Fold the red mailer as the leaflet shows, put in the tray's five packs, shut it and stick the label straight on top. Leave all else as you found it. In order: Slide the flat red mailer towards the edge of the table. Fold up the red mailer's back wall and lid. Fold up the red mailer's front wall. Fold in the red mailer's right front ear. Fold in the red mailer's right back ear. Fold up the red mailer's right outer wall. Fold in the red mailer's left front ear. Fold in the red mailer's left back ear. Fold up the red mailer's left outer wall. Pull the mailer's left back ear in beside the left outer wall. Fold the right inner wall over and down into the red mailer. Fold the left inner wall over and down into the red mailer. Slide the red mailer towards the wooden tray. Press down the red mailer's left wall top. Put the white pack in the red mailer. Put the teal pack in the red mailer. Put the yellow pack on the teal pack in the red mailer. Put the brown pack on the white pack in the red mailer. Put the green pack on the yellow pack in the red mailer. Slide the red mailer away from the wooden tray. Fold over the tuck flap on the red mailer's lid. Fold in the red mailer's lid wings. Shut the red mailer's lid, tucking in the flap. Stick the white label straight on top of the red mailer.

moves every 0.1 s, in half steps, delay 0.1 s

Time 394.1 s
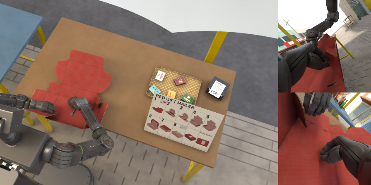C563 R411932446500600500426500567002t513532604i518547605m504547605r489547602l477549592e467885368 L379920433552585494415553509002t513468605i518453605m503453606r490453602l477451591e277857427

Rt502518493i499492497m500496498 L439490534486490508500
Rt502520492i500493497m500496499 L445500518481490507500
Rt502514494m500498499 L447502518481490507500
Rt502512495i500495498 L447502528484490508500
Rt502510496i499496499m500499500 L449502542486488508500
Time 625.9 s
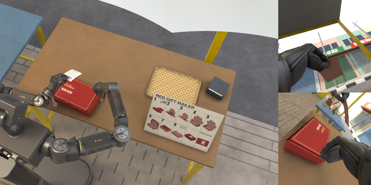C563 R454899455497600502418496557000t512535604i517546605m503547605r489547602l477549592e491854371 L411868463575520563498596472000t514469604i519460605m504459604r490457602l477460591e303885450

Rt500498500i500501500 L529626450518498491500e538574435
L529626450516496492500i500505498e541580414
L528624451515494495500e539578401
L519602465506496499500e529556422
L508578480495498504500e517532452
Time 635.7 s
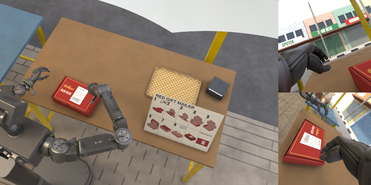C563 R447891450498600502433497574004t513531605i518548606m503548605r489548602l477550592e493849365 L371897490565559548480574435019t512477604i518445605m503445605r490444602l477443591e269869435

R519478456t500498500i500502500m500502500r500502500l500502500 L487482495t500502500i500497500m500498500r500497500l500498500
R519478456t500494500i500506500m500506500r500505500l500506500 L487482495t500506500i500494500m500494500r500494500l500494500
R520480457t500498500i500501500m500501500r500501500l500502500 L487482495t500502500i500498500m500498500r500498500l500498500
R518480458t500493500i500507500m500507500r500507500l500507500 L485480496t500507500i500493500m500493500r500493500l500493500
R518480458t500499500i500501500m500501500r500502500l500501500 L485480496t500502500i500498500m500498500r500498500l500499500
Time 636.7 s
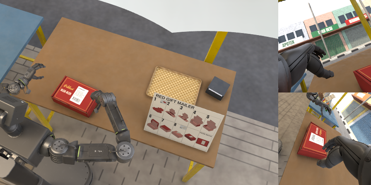C563 R454883433498600503433497574045t512511605i518569606m503569605r489569602l477572592e496844347 L366890489565559548480574435063t512498605i518422606m503423605r489422602l477421590e264859435

hold
hold
R499498498
hold
hold
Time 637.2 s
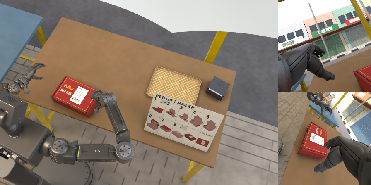C563 R454883433498600502433497574070t512498605i518581606m503581605r489581602l477581589e496844346 L366890489565559548481574435070t512502604i518419606m503419605r489419602l477418589e264859435

hold
hold
hold
hold
hold
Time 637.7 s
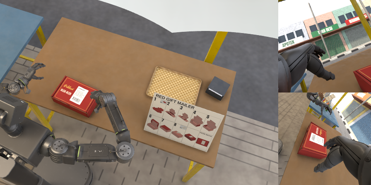C563 R454883433498600502433497574070t512498605i518581606m503581605r489581602l477581589e496844347 L366890489565559548480574435070t512502604i518419606m503419605r489419602l477418589e264859435

done
